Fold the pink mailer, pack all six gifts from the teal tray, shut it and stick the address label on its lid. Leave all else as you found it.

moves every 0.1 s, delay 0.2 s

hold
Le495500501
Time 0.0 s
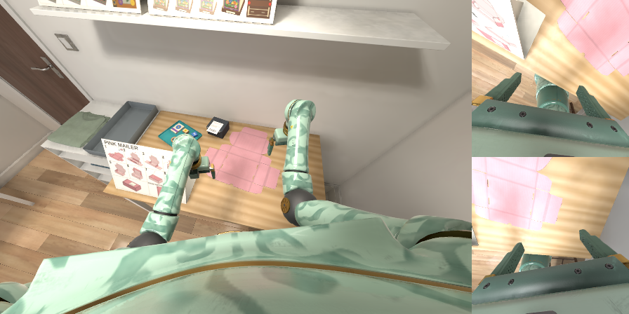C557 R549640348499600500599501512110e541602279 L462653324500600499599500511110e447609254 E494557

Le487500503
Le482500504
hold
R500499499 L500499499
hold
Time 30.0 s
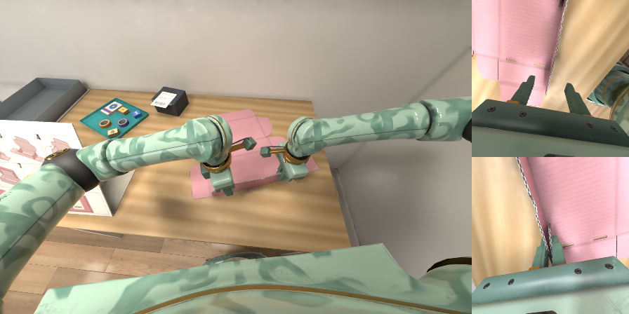C557 R538625311493600499479500598008e608544298 L493610297511599503522501402060e416571289 E494557

L494532508
L504520525
L513507532
L525503529
L534503522
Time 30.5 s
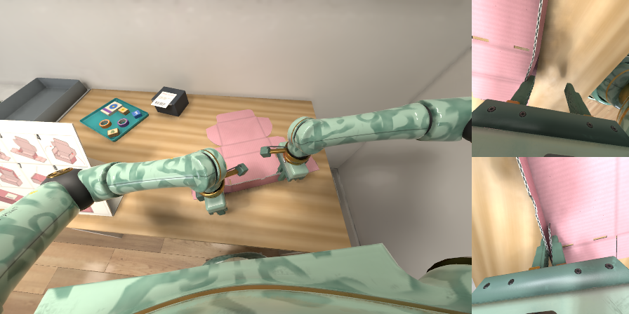C557 R538625312493600499479500598008e609544298 L488624292507600501523500403060e413580283 E494557

R499500500500500500500 L537503514e537504508
L535500510e534504505
L522498505
R500500499
L501499500
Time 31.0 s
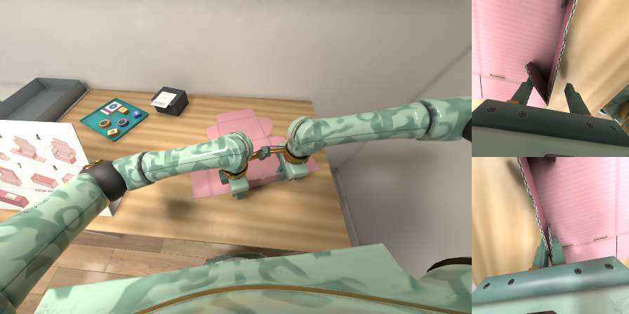C557 R538625312493600498480500598008e608544298 L504625302506600501523499403060e429580288 E494557

hold
L501500499500500500460
L500500499500500500460
L500500500500500500460
L500499500500500500484
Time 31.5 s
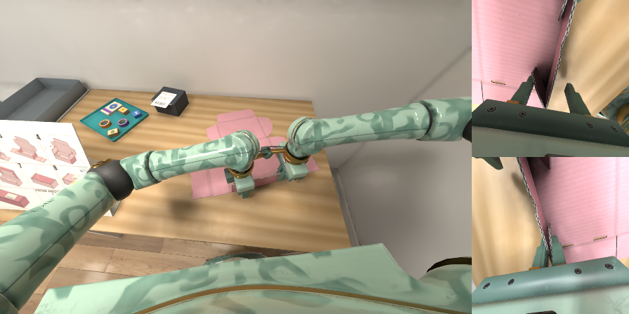C557 R538625311493600499479500598008e608544298 L506625303507600501523499403054e431580288 E494557

L500499499
L500499499500501499497
hold
L500499499500501500497
hold
hold
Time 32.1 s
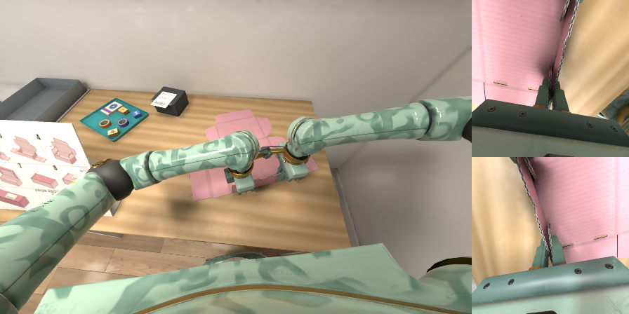C557 R538625311493600498479500598008e608544298 L506625303507600502524500403009e431580288 E494557

R500490505501498499540 L496489501499501499540
R502479509501497499540 L490478503499501500540
R510469514501499498540 L480468505499499501540
R521466516500505497540 L472465504499493503537
R531473520500520497540 L462473504498479503500
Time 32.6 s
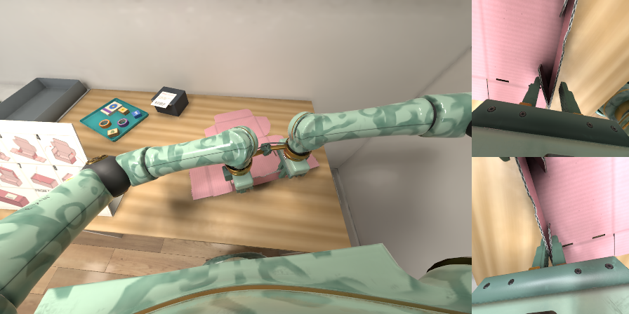C557 R538622313493600499478500597008e609542298 L505622303507600501524500403036e429576290 E494557

R536484524499535498540 L456485504498465502500e461478499
R537494524499543498537 L455495504498457502500e461486493
R536500524499545498500 L457500505498455502500e463488490
R535504523500545498500 L459505504498454502500e465490487
R534508522500545498500 L459508504499455502500e467493484
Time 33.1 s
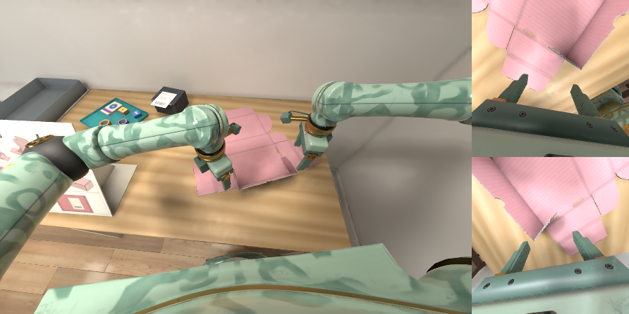C557 R554610324497600500520501598085e617534291 L485609306503600501563499422085e412564291 E494557

R533516522500545499500 L460515504499455501500
R532522521500544500500 L462523504499456501500
R528526518500539500500e499506501 L467527503499462501500
R522525514500531499500 L474525502500469500500
R512516508500518499500 L485515501500482500500
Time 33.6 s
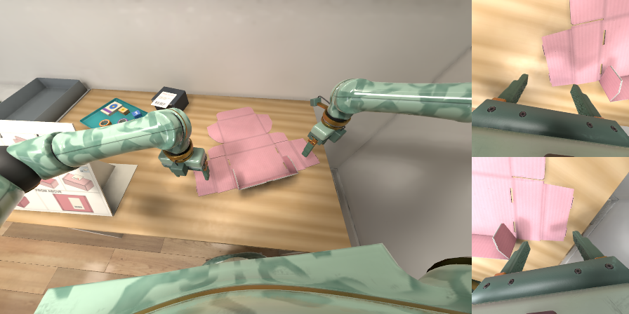C557 R572616336499600500586501552085e620536288 L464616309500600500600499494085e395562283 E494557

L494505500
R501500500501501500500
hold
hold
hold
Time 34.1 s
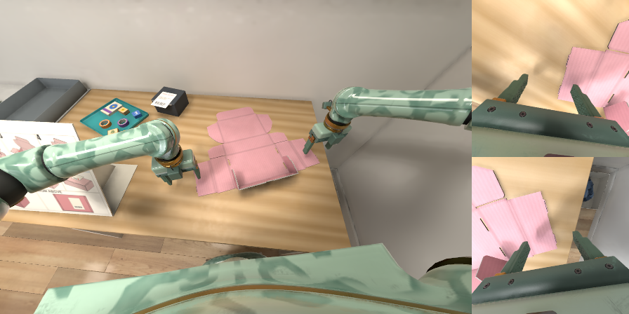C557 R578624340500600500597500524085e619537289 L457624309500600499597500523085e391564278 E494557

hold
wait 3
R503502506500498500460 L506504504501497500460
R507504512500497500460 L512509508501495500460
R509506515500497500460 L510513506501497501460
R508506515500497500460 L505513503501499501460
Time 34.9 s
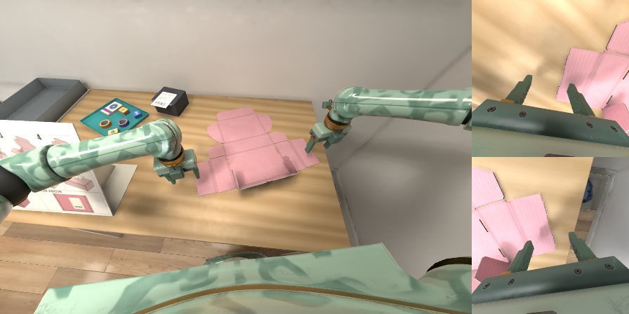C557 R579624342500600500597500526055e619538289 L458625311500600500597500525055e392565278 E494557

R504509508500498500470 L501512500500500500470
R500511502 L501510499
R499512499 L501507499
R499509500 L501505500
R499507500 L502502501
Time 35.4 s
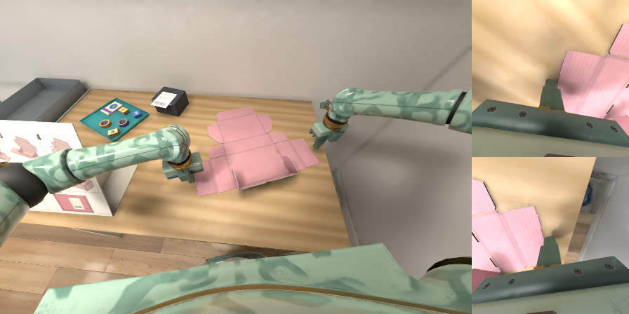C557 R581629347500600499596500529000e616541292 L460631312500600500596500527000e396569279 E494557

R499505499 L503501501
R498503499 L504500501
R497501499 L504500501
R496500499 L503500500
R496499498 L502500500
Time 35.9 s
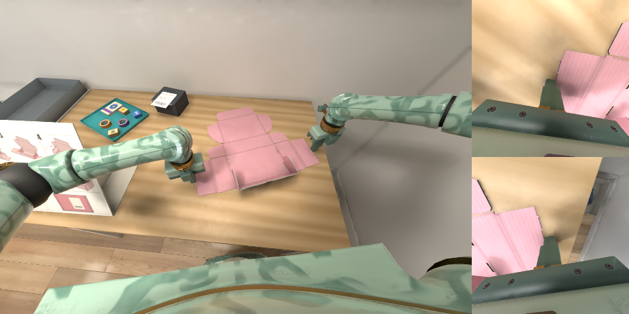C557 R580632347500600500596500529000e615542293 L462632312500600500596500527000e397569280 E494557

hold
R496499499
hold
hold
L503500500
L504499501
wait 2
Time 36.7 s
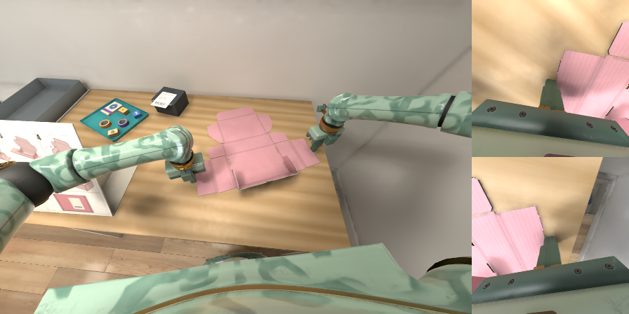C557 R580632346501600500596499529000e614542293 L462632312499600500596501527000e397569280 E494557

hold
L503498500
R496496499 L503496500
R496489498 L504489500
R494481498 L505481501
R491473497 L509473502
R487468496 L512468503e504486511
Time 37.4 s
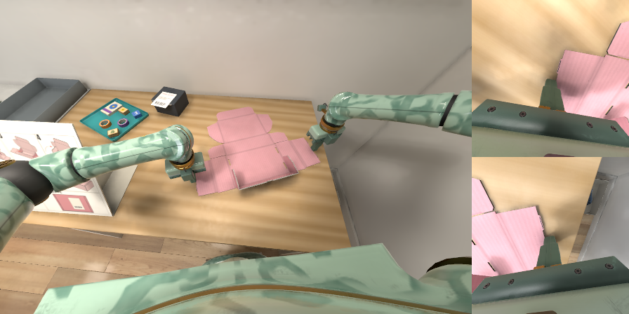C557 R580631346501600500596499529000e615541292 L462630312498600500596502527000e397568281 E494557

R482467494 L518466504
R482472494e500485500 L518471504
R495494498e499495501 L504493501
R511518503e500507500 L488517496
R519532505 L480531494
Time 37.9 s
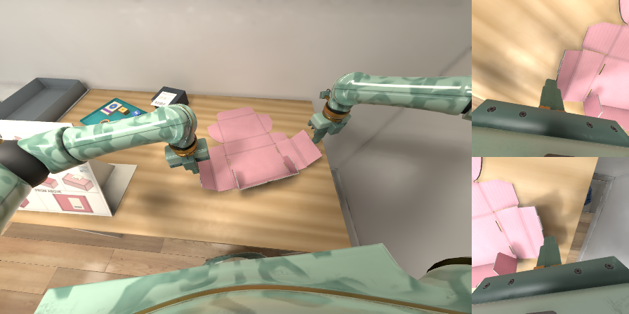C557 R575617345501600500596499529000e616534291 L467616314499600500596501527000e400560287 E494557

R518532506 L482532494
R512527503 L489528496
R504520500 L496521498
R497510498 L503510501
R493499497 L507499502
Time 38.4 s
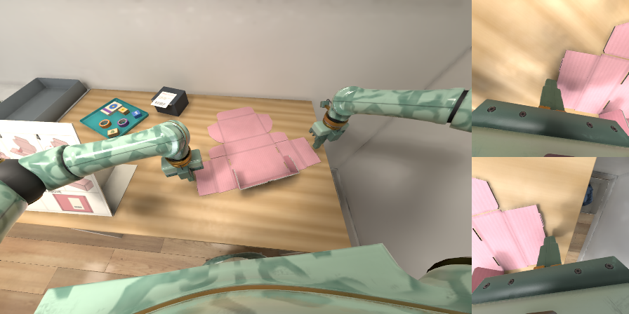C557 R580628347500600499596500529000e615540292 L461627312500600500596500527000e396568280 E494557

R491482497 L509482502
R488467496 L511467502
R482459495 L518459504
R477460493 L523460506
R472465492 L528464507
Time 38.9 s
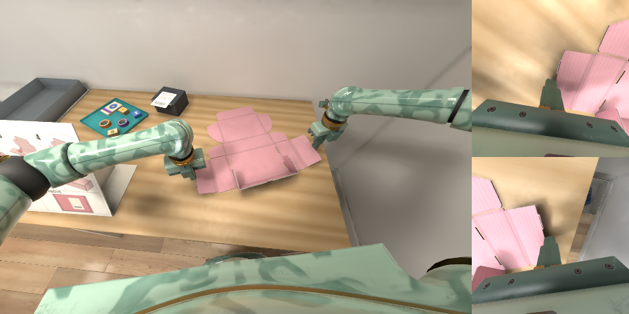C557 R578625346501600500596499529000e616539292 L463624313499600500596501527000e398565283 E494557

R469470490e493482506 L531469508e525483520
R466475489 L533475509
R467480489 L532481509
R478488493 L522489506
R493497498 L507497501
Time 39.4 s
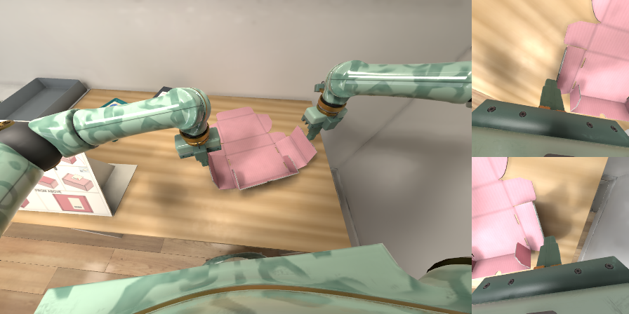C557 R564608342501600500596499529000e614530294 L478607317499600500596501527000e409554293 E494557

R517509505 L482509494
R536518511 L463518489
R544517512 L455517487e459515475
R539509513 L460508490e465509477
R517502519 L475502506
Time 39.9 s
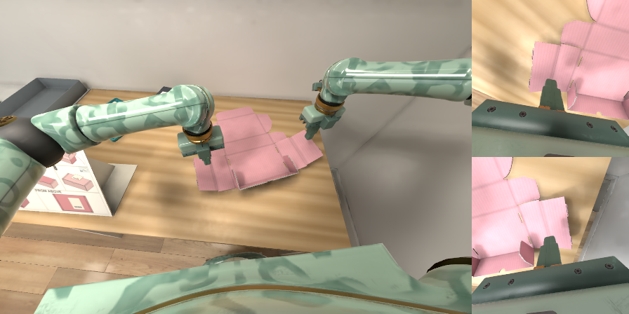C557 R566609342500600500596500529000e614531293 L475608316500600500596500527000e407555292 E494557

R493499527 L492499526
R477498536 L500499543
R471500540 L503500550
R469512534 L507511546
R471525524 L511525536
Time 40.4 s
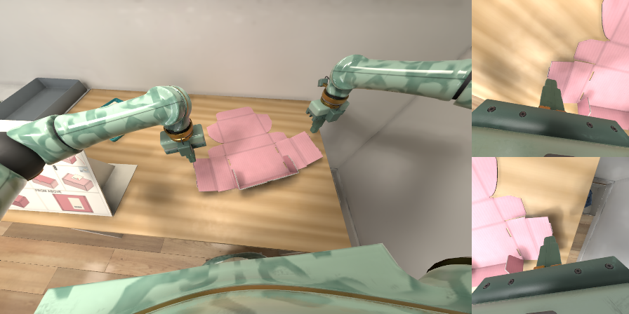C557 R571611354500600499596500529000e610533297 L465610324500600500596500527000e401557288 E494557

R478533511e474517514 L512533521
R485531502 L511531509
R493519498 L507519502
L503506500
hold
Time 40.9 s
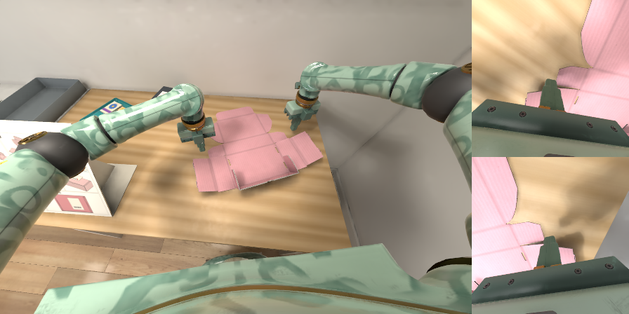C557 R559623365500600499596500529000e594540307 L469622339500600499596501527000e414563292 E494557

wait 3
R500499499
hold
R500499499
hold
hold
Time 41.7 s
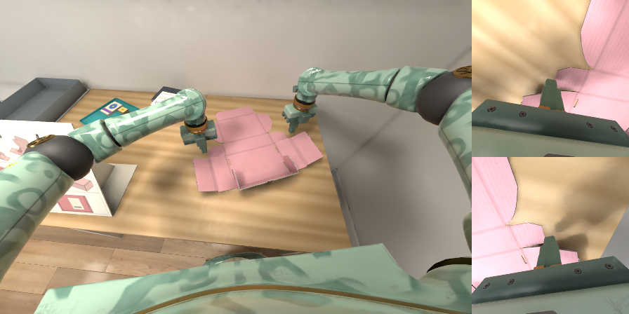C557 R558624365500600500596500529000e594541307 L470624339500600500596500527000e415564292 E494557

R499508502 L499509500501499500500
R499516505 L498517500
R498517504 L499517500500499500500
R499511501 L500511500
R500507499 L501507500
R500504499 L501505500
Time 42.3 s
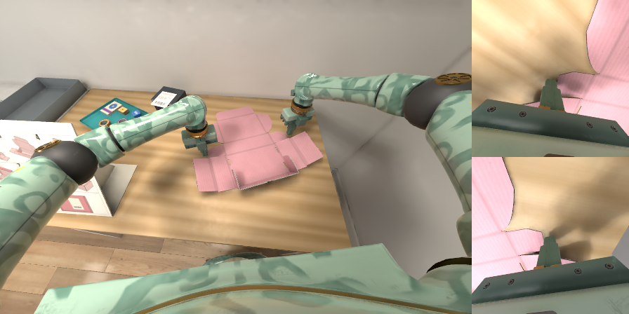C557 R557630366500600500596500529000e591545308 L470630339500600500596500528000e416567291 E494557

R498503499 L502503500
R496501499 L503501500
R495500498 L504500501
R496499498 L505500501
hold
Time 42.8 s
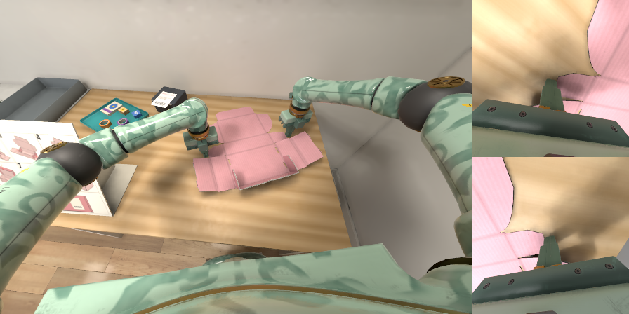C557 R556632366500600500596500529000e590546309 L471631340500600500596500528000e417568291 E494557

R497500499500499501500
hold
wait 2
R497499499
R496495499 L504496500
R496490499 L505491500
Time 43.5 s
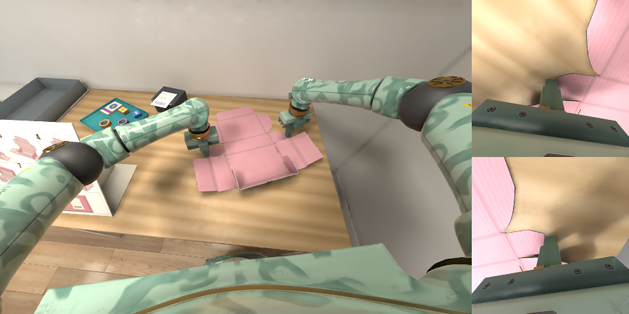C557 R556632366501600500596499530000e590546309 L471631340499600500596501528000e418568291 E494557

R495486498 L506485501
R493483497 L507483501
R491483497 L509483502
R491486497 L508485501
R500496500 L499495499
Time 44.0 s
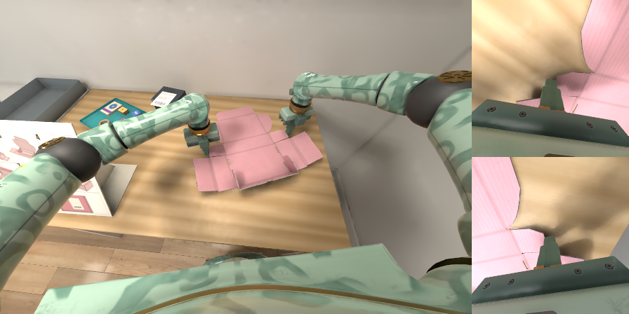C557 R556627365501600500596499529000e591543308 L472627340499600500596501528000e418566292 E494557

R510508503 L490508496
R511516503 L489516496
R505518501 L495517498
R499514499e494505502 L501514500
R497508499 L504508501e506508498
